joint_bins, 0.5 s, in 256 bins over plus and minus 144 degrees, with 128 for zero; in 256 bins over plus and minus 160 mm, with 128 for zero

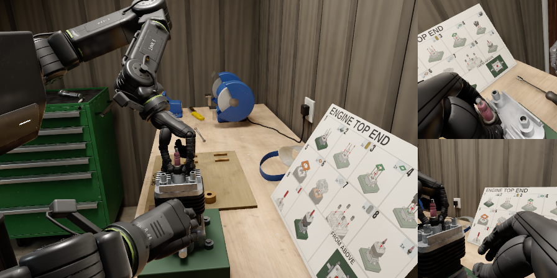R joints 36 55 -48 106 119 -35 -15, 481 -98 175, -18 76 -63, 79 49 36, 11, tips 13 27 105, 18 51 105, 3 51 105, -10 52 102, -23 53 92. L joints 116 36 -125 131 46 -53 121, 458 44 198, 2 -33 -94, -100 -1 -1, 7, tips 13 -26 104, 13 -53 105, 6 -37 60, -8 -34 53, -18 -33 48. Torso joints 810. Base. Camera 625 -479 462, -18 92 -35, 98 18 -4

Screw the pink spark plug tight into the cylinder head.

128 128 128 128 128 128 128 34 128 128 128 128 128 128 128 128 128 128 128 128 128 128 128 135 125 118 122 143 149 102 0 128 128 128 128 128 128 128 128 125 128 128 127 128 128 126 128 128 128 128
